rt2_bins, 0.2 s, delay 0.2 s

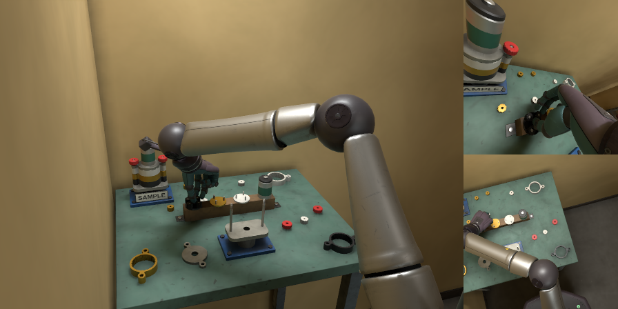R 654 96 57, 0 0 -100, 64 -77 0, 14, tips 15 32 124, 24 61 125, 6 62 125, -10 40 66, -22 40 59. Base. Camera -135 406 585, 80 -42 -43, -45 -89 2

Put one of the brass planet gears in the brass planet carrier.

0 141 121 139 128 128 124 206 128 128 128 128 128 128 128 128 128 128 128 128 128 128 128 128 128 128
